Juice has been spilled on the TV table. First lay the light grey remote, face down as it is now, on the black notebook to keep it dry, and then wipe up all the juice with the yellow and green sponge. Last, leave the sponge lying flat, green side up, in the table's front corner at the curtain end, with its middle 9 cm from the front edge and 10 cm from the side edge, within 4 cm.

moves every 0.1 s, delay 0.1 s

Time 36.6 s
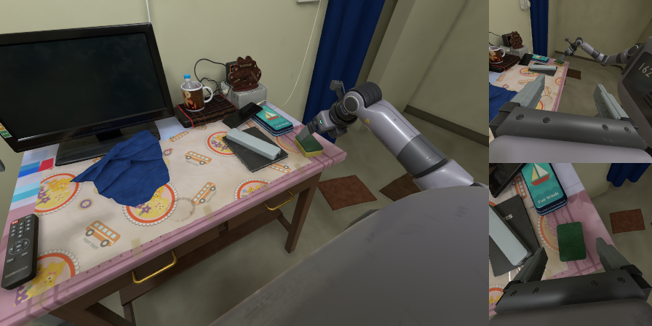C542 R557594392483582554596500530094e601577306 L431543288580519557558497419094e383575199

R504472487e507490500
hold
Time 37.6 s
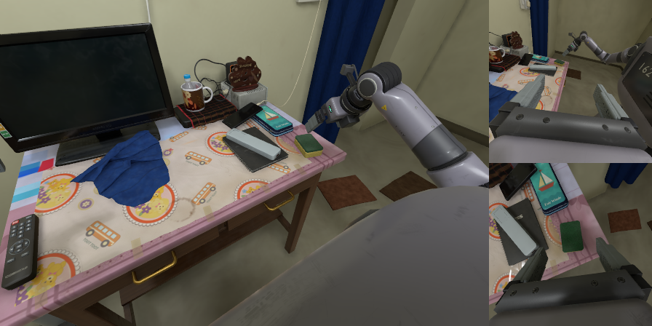C542 R558587388483583554596500530094e603574306 L431543288580519557558497419094e383575198

hold
hold
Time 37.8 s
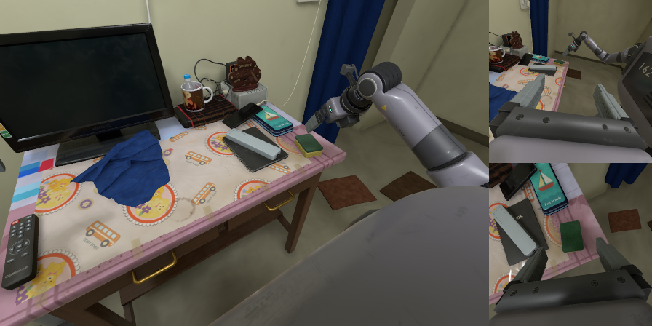C542 R558587388483583554596500530094e603574306 L431543288580519557558497419094e383575198

hold
hold
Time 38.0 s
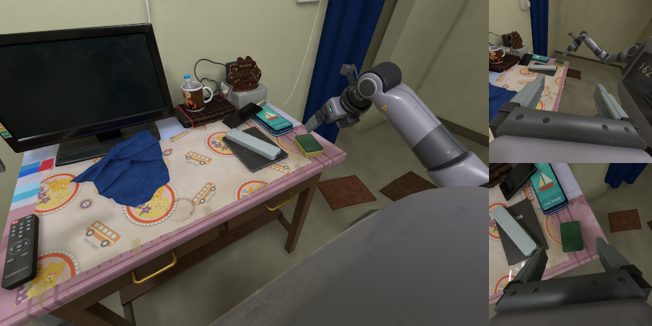C542 R558587388483583554596500530094e603574306 L431543288580519557558497419094e383575198

hold
hold
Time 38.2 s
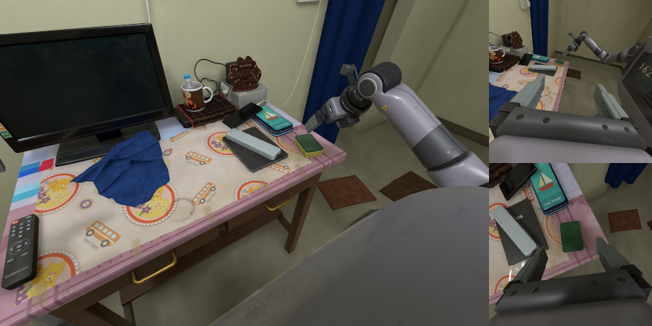C542 R558587388483583554596500530094e603574306 L431543288580519557558497419094e383575198

hold
hold
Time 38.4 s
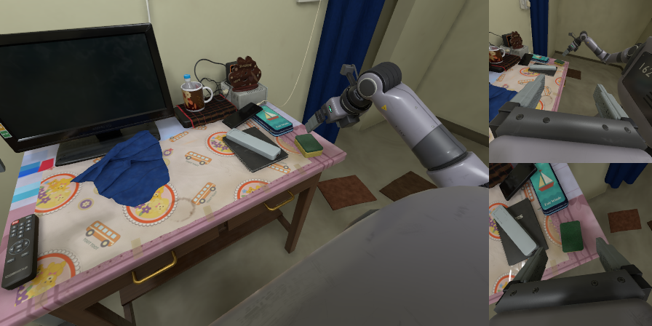C542 R558587388483583554596500530094e603574306 L431543288580519557558497419094e383575198

done
